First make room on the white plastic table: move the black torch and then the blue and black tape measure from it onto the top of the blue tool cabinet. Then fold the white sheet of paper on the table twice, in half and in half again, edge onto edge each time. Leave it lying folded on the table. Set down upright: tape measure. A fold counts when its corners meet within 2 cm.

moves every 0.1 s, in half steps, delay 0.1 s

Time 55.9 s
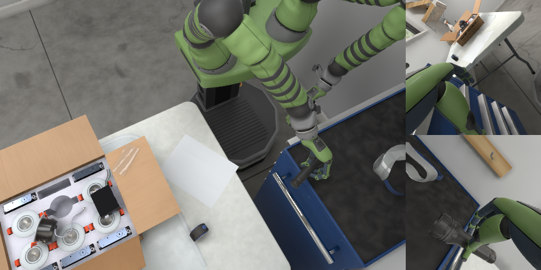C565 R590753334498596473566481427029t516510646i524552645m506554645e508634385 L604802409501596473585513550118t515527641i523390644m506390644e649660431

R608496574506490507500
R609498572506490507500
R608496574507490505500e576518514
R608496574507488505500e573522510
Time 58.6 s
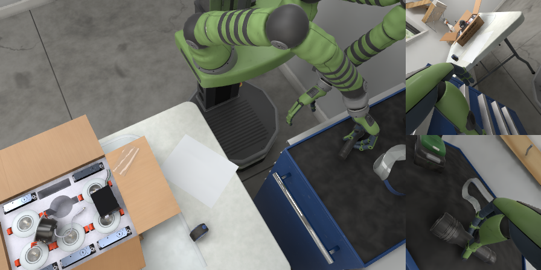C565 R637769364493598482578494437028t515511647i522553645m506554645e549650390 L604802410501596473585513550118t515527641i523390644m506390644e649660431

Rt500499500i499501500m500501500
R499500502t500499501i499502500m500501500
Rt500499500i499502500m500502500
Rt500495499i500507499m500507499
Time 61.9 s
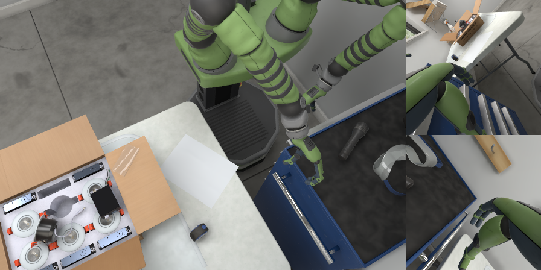C565 R573750329487594470569486429080t515493644i523588644m506588644e502630390 L604802409501596473585513550118t515527641i523390644m506390644e649660431

R390518442495506502500
R391526445495506502500
R393534446495506502500e447522472
R395540449495506502500
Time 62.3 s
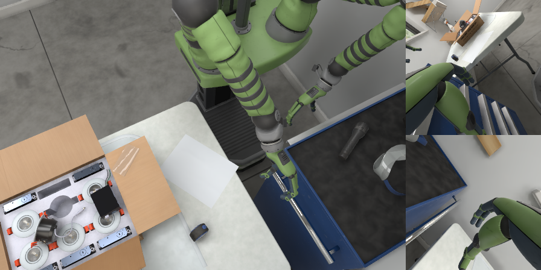C565 R553753318485593467566485426080t515493644i523588644m506588644e493631389 L604802409501596473585513550118t515527641i523390644m506390644e649660431

R395546449496504500500
R397550450496504500500
R397552450496504500500
R399554451496504500500
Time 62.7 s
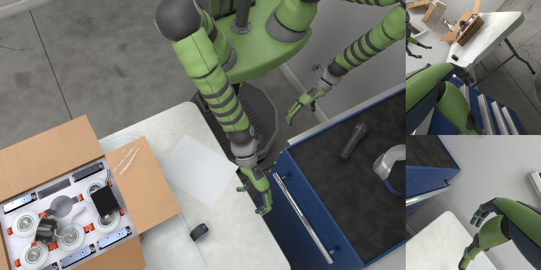C565 R534762308483592465564483425080t515493644i523588644m506588644e483636383 L604802409501596473585513550118t515527641i523390644m506390644e649660431

R401556451496504500500
R406564455
R415574459496502500500
R429586467
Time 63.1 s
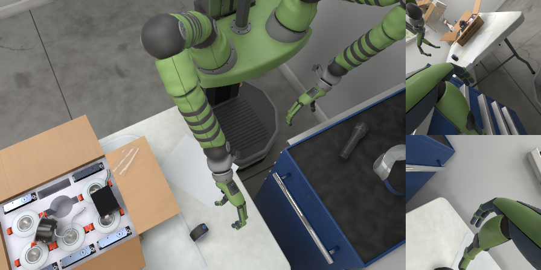C565 R518771300482591464562482424080t515493644i523588644m506588644e475644376 L604802409501596473585513550118t515527641i523390644m506390644e649660431

R446590474e463580448
R464578483e472570456
R476556490e482552469
R488530497e492528482
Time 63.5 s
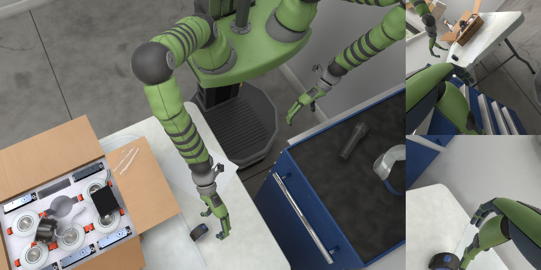C565 R505788293482591463562481424080t515493644i523588644m506588644e468658367 L604802409501596473585513550118t515527641i523390644m506390644e649660431

Re497514492
hold
hold
hold
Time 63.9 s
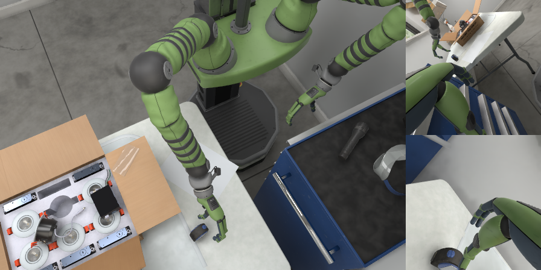C565 R503792293482591462562481424080t515493644i523588644m506588644e466661365 L604802409501596473585513550118t515527641i523390644m506390644e649660431

hold
hold
R503496503
R505496504
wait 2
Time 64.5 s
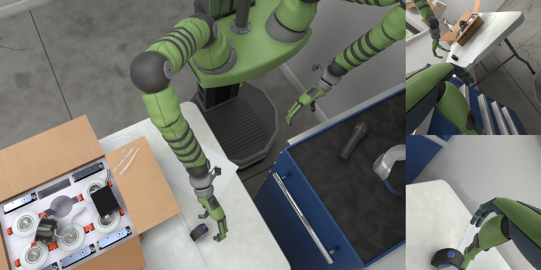C565 R503792293482591462562481424080t515493644i523588644m506588644e467661365 L604802409501596473585513550118t515527641i523390644m506390644e649660431

hold
R492516499
R484538496
R474562494
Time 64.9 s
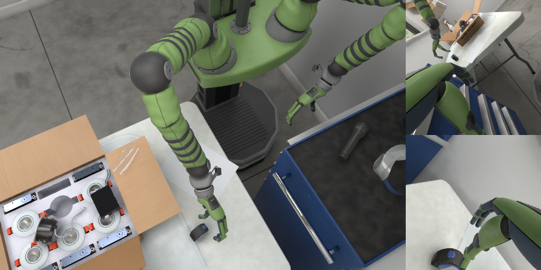C565 R503794293482591462562481424080t515493644i523588644m506588644e467662365 L604802409501596473585513550118t515527641i523390644m506390644e649660431

R471574492
R469576492
R474568489
R480556492
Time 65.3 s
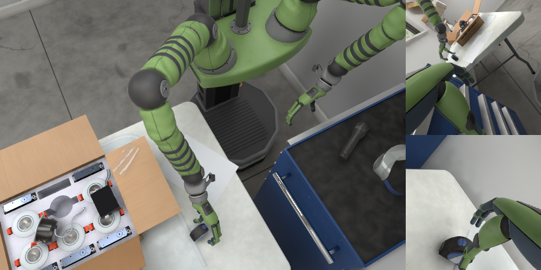C565 R498807291482591463562481424080t515493644i523588644m506588644e464672360 L604802409501596473585513550118t515527641i523390644m506390644e649660431

R485542494
R490524498
hold
R499500502
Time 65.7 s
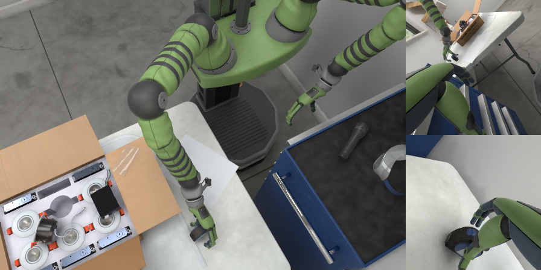C565 R495814289482591462562481424080t515493644i523588644m506588644e462681357 L604802409501596473585513550118t515527641i523390644m506390644e649660431

R501498503
hold
Ri500497500m500497500
Rt500502500i500495500m500495500
Rm500495500
Rt500503501i500495500m500495500
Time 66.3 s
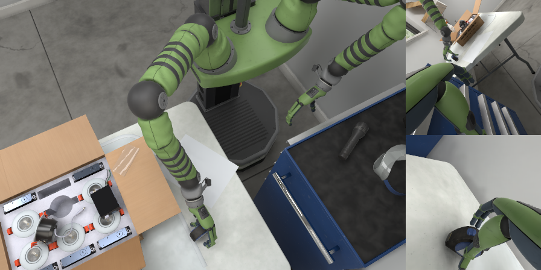C565 R495814289482591462562481424075t515494644i523584644m506584644e462681357 L604802409501596473585513550118t515527641i523390644m506390644e649660431

Rt500504501i500495500m500495500
Rt500504501i500495500m500495500
Rt500503500i500495500m500494500
Rt500503500i500494500m500494500
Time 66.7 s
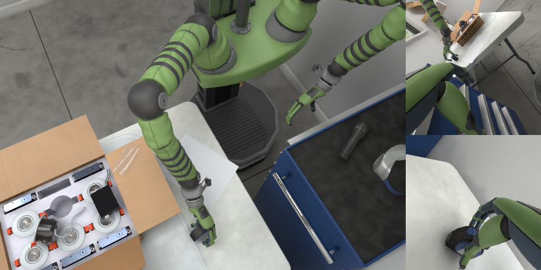C565 R495814289482591462562481424066t515498645i523579644m506579644e462681357 L604802409501596473585513550118t515527641i523390644m506390644e649660431

Rt500504500i500494499m500494499
Rt500501500i500494500m500494500
Rt500499500i500495500m500495500
Ri500495500m500495500
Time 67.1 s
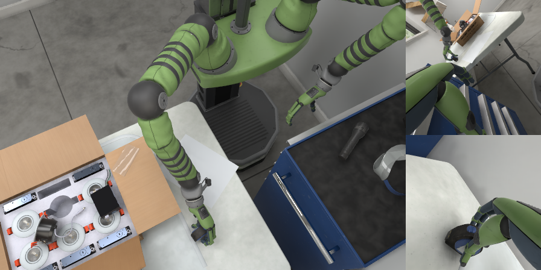C565 R495814289482591462562481424054t515502645i523570644m506570644e462681357 L604802409501596473585513550118t515527641i523390644m506390644e649660431

Ri500495500m500495500
Rt500499500i500495500m500495500
Ri500495500m500495500
Ri500495500m500495500
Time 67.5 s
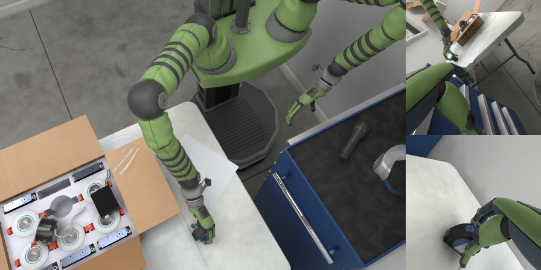C565 R495814289482591462562481424049t515500645i523564644m506564644e462681357 L604802409501596473585513550118t515527641i523390644m506390644e649660431

Ri500495500m500495500
Ri500495500m500495500
Ri500495500m500498500
Ri500494500m500501500
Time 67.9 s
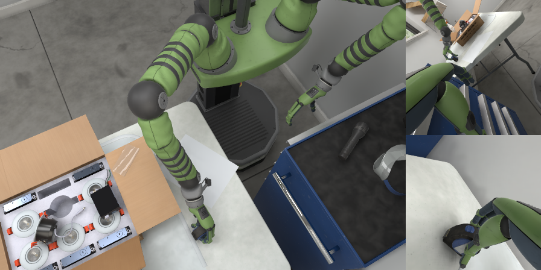C565 R495814289482591462562481424044t515499645i523558644m506558644e462681357 L604802409501596473585513550118t515527641i523390644m506390644e649660431

Rt500509502i499495498m500497499
Rt501521503i498491495m500494497
Rt501529503i498486493m500491496
Rt501524502i498484493
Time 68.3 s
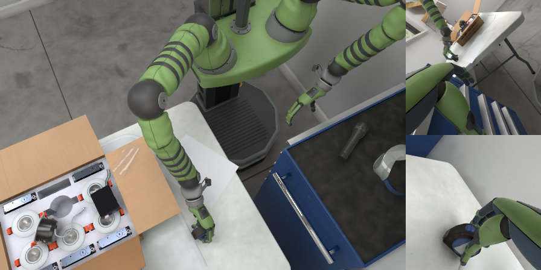C565 R495814289482591462562481424037t515505646i523557644m506557644e462681357 L604802409501596473585513550118t515527641i523390644m506390644e649660431

Rt501523502i497480492m500488496
Rm499487495
hold
hold
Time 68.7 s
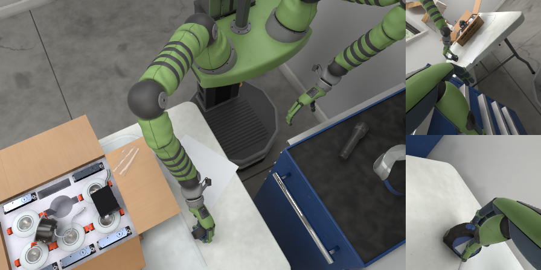C565 R495814289482591462562481424033t515509648i523557645m506557645e462681357 L604802409501596473585513550118t515527641i523390644m506390644e649660431

R507474505
R516446509e507456516
R533410515e517424526
R544390524e527406535
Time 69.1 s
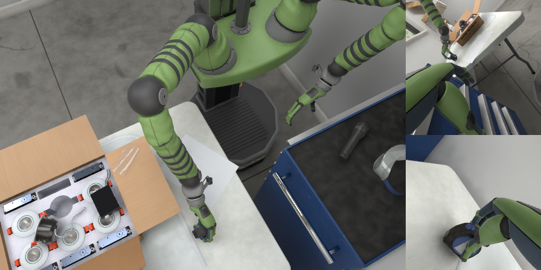C565 R496811290482591462562481424033t515509648i523557645m505557645e462678358 L604802409501596473585513550118t515527641i523390644m506390644e649660431

R558384532e538400539
R569388539e546404542
R576394542e548410546
R578394542e551414551
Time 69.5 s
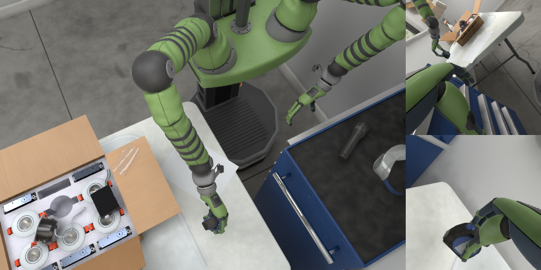C565 R507789296482591462562480424033t515509648i523557645m505557645e468660365 L604802409501596473585513550118t515527641i523390644m506390644e649660431

R580394543e549418554
R580396543e546422557
R582398544e542428560
R584404547
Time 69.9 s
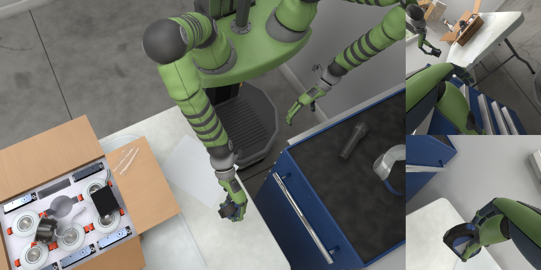C565 R522771303482591462562480424033t515509648i523557645m505557645e476645375 L604802409501596473585513550118t515527641i523390644m506390644e649660431

R591412552500496500500
R596422556498494499500
R602436558498490499500
R606450564499488497500
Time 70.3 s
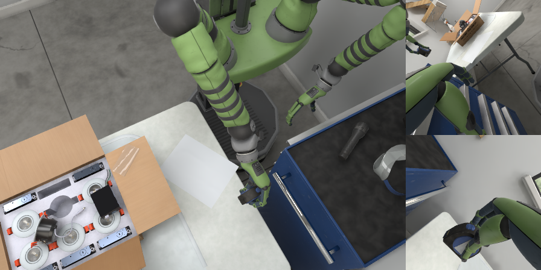C565 R538756312483591461563480425033t515509648i523557645m505557645e484634385 L604802409501596473585513550118t515527641i523390644m506390644e649660431

R609466568497486497500
R610480570497484497500
R612490571497482497500t501519501i497481491m500488494
R613494572497480497500e548508487
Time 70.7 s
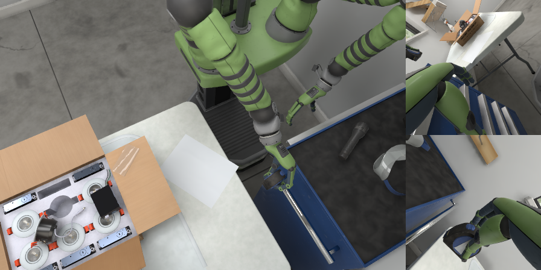C565 R559750324488590459570478432033t515509648i523557645m505557645e491630389 L604802409501596473585513550118t515527641i523390644m506390644e649660431

R613496572495482496500e552512484
R611498573495482496500
R612498571496482494500
R610498570498480495500
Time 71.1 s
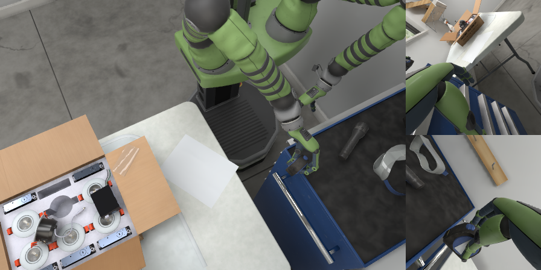C565 R580750336495589455576475441033t515509648i523557645m506557645e501632387 L604802409501596473585513550118t515527641i523390644m506390644e649660431

R603510565497482497500
R589524558497484497500
R557542540
R527546519
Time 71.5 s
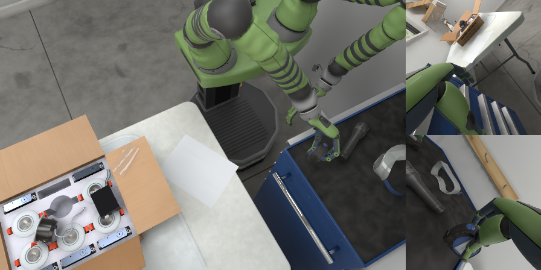C565 R596752346501589454581472449033t515509648i523557645m506557645e513635385 L604802409501596473585513550118t515527641i523390644m506390644e649660431

R506532507
hold
hold
R498498504500498500500
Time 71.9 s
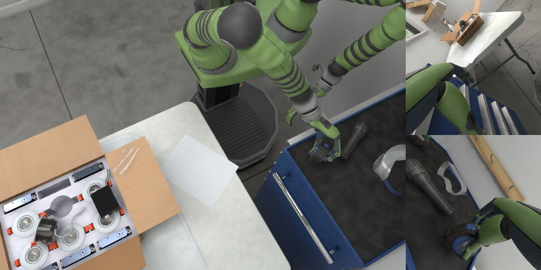C565 R600759348503588453582471450033t515509648i523557645m506557645e519640382 L604802409501596473585513550118t515527641i523390644m506390644e649660431

hold
hold
hold
R497500501
R497506501499500497500
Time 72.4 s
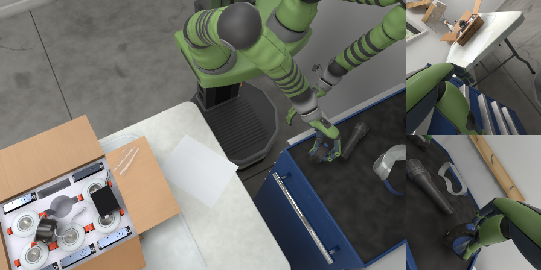C565 R600759349503588453582471451033t515509648i523557645m506557645e519640381 L604802409501596473585513550118t515527641i523390644m506390644e649660431

R497510501
R498512504500498496500e501518481
R497510501498498495500e497518480
R497510503497498492500
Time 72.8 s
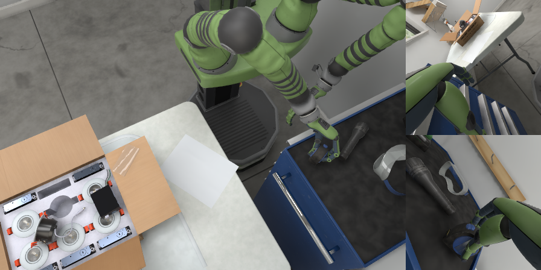C565 R600761349505588453582470452033t515509648i523557645m506557645e519642380 L604802409501596473585513550118t515527641i523390644m506390644e649660431

R497512503
R497512503
R499510502
R499510502t501518501i497482492m500489495
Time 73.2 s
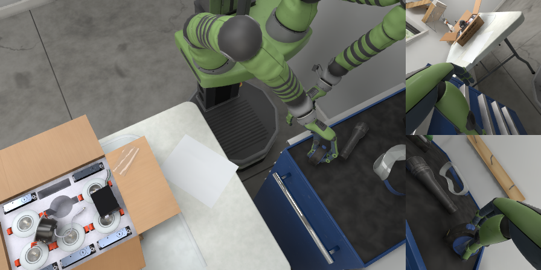C565 R600764349508587452582467453033t515509648i523557645m506557645e519645377 L604802409501596473585513550118t515527641i523390644m506390644e649660431

hold
hold
R499496502
hold
hold
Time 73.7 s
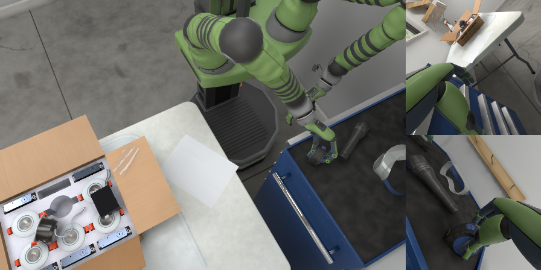C565 R600764349508587452582467453033t515509647i523557645m506557645e520646376 L604802409501596473585513550118t515527641i523390644m506390644e649660431

R497498501
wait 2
Rt500510501i499490496m500494497
Rt500501500i500499500m500499500
Rt500499500i500501500m500501500
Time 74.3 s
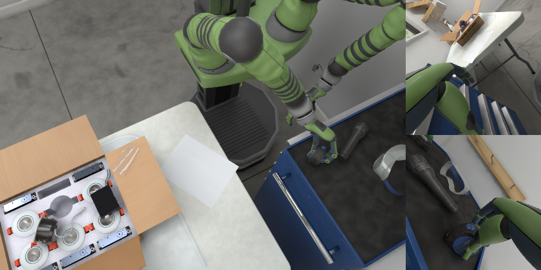C565 R600764348508587452582467453033t515509647i523557645m506557645e520645376 L604802409501596473585513550118t515527641i523390644m506390644e649660431

Rt500499500i499501500m500501500
R499500502t500499500i499502499m500502499
Rt500498500i500502499m500502499
Rt500491498i500511499m500509499
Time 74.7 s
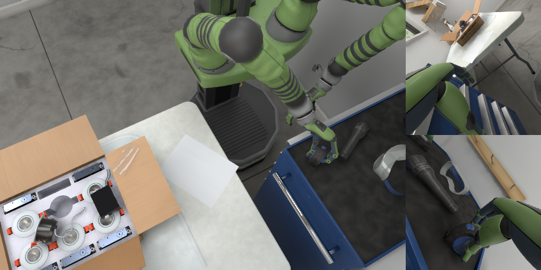C565 R600764349508587452582467453039t514506647i522560645m506560645e520645376 L604802409501596473585513550118t515527641i523390644m506390644e649660431

Rt501486497i500518499m500515499
Rt501491497i500516499m500515499
Rt500497499i501508500m500510500
Rt500502500m500504500
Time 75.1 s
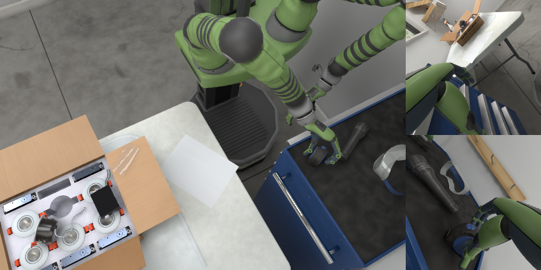C565 R600765349508587452582467453068t515494644i522578644m506576644e520646376 L604802409501596473585513550118t515527641i523390644m506390644e649660431

Rt500504500
Rt500504501
Rt500504501
Rt500504501
Rt500504501
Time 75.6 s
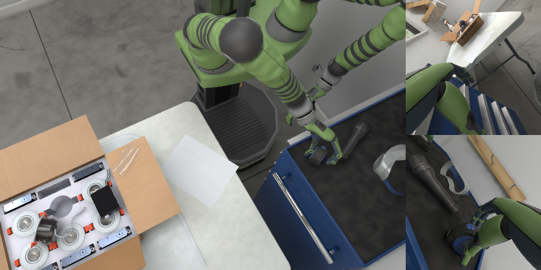C565 R600765349508587452582467453064t515500645i523579644m506578644e520646376 L604802409501596473585513550118t515527641i523390644m506390644e649660431

Rt500503500
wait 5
R497498501
hold
hold
R494474504t500495499i500505500m500505500
R487448506t500490498i500510500m500511500
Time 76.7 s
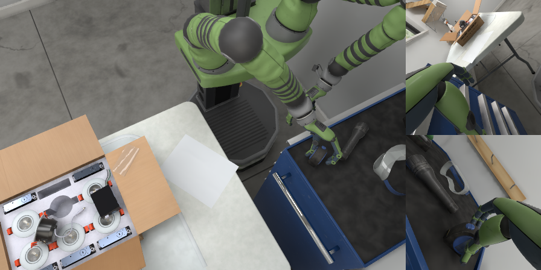C565 R600764348508587452582467453061t515503645i523579644m506579644e520645376 L604802409501596473585513550118t515527641i523390644m506390644e649660431

R469420502503500499500t500485498i500515500m500515500
R448414496506502496500t500486501i500514500m500515500
R419436482511506494500t500494501
R395466471514508493500t500496498
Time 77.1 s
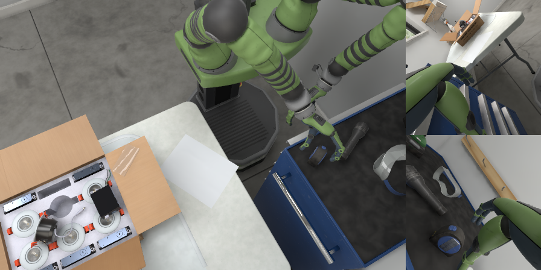C565 R594751348509588454581467452094t515488646i523596644m506597644e511636383 L604802410501596473585513550118t515527641i523390644m506390644e649660431

R379492462516510492500t500496497
R376500459516510492500
R375504458518510492500
R374506460518510492500
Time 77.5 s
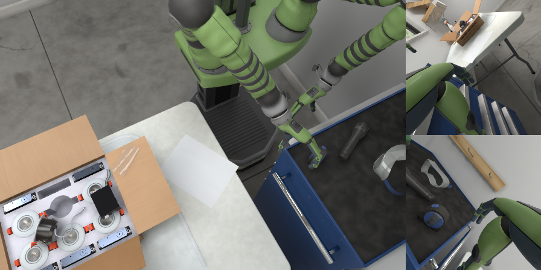C565 R573750342511592462576468444099t515484644i523598644m506599644e492631389 L604802409501596473585513550118t515527641i523390644m506390644e649660431

R373508462518510492500
R375510467516510492500
R374516475516512493500
R375522484513512494500e431506522
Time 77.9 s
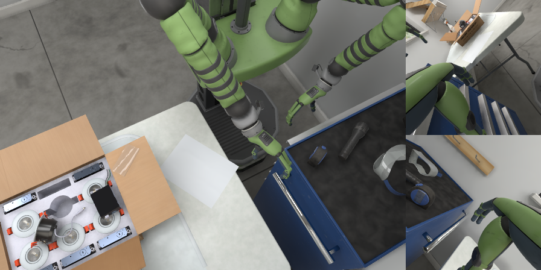C565 R553751336513595471571470437100t515483643i523598644m506599644e476630394 L604802409501596473585513550118t515527641i523390644m506390644e649660431

R377530495512512496500
R379538505512512498500
R384546509508514501500
R388552511506514502500
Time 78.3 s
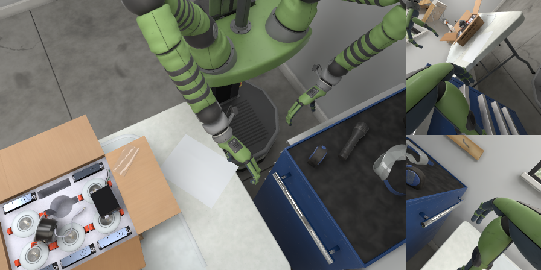C565 R528758335514597478565474428100t515483643i523598644m506599644e464631398 L604802409501596473585513550118t515527641i523390644m506390644e649660431

R393558508504514506500
R396562507503514508500
R396564507501516509500
R396566512499514508500
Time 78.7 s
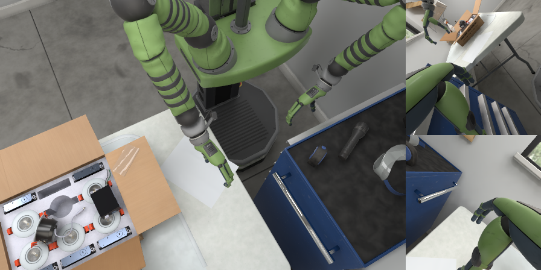C565 R510767336510597479560478423100t515483643i523598644m506599644e458634397 L604802409501596473585513550118t515527641i523390644m506390644e649660431

R393564519499514508500
R394562528499512508500 L499502502
R394560537501512507500 L491516494499502502500
R396558544500510506500 L482536486
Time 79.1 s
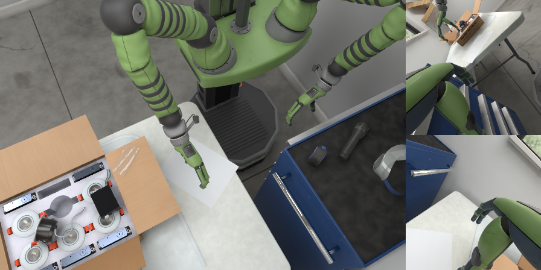C565 R491779338503598478553480418100t515483643i523598644m506599644e451641393 L604802409501596473585513550118t515527641i523390644m506390644e649660431

R397554553500510506500 L474552479498504504500
R399552563 L469558476500504504500
R405548574500506504500e441538517 L467560476500504504500
R411546582 L467560476498504504500
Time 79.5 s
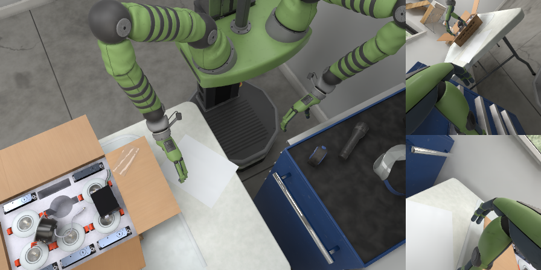C565 R471790347499598478549482415100t515483643i523598644m506599644e442647392 L599810406499596472586515548118t515527641i523390644m506390644e648669424

R419542593501504503500 L469562476498504504500
R427540600 L469562475498504504500
R438540606 L469562475500504504500
R444540611 L469562475498506504500
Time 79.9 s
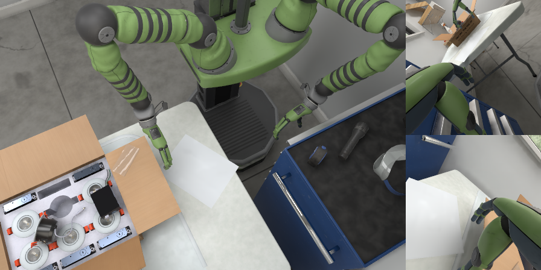C565 R454799365497598479548483414100t515483643i523598644m506599644e431654397 L592823400495596472587517546118t515527641i523390644m506390644e646682416

R455540616 L469560476498506504500
R465540619 L469560476498504504500e480568475
R477540620 L469560475500504504500e479564477
R490540617 L469560475500504504500
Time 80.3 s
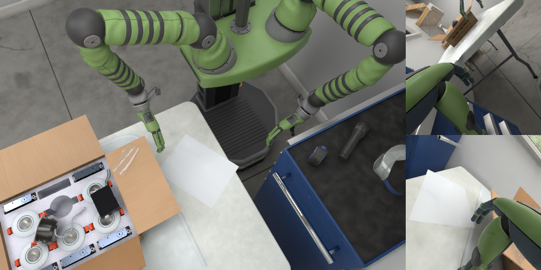C565 R446807386497598478548483414100t515483643i523598644m506599644e420663403 L586835395492596472588520543118t515527641i523390644m506390644e643694411

R500534595 L472552478498504504500
R505526569 L478544485498502504500
R504514538 L489524491
L495510496
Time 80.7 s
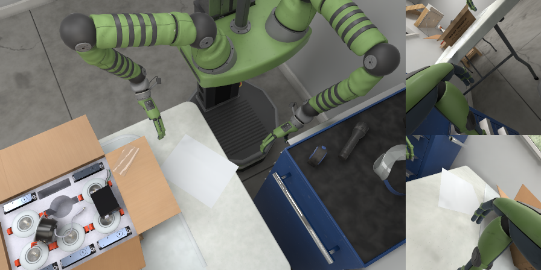C565 R446813402497598478548483414100t515483643i523598644m506599644e411674409 L581844391489596473588522541118t515527641i523390644m506390644e640705408

R502500505
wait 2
Rt500501500i500501499
Rt521514503i500511498m500504501
Rt554544497i501528494m499520501
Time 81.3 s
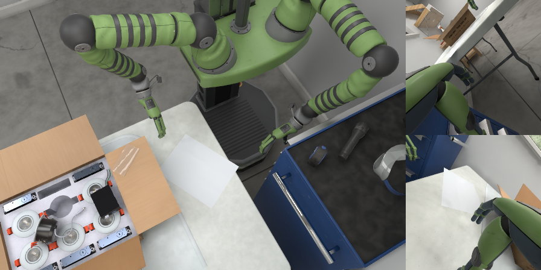C565 R446813403497598479548483414100t515483643i523598644m506599644e410676409 L581845391489596472588522541118t515527641i523390644m506390644e640707408

Rt568579476i503550479m499551492
Rt541600453i503542478m498559482
Rt494592448m499542480
Rt475556467i501512489m499518487
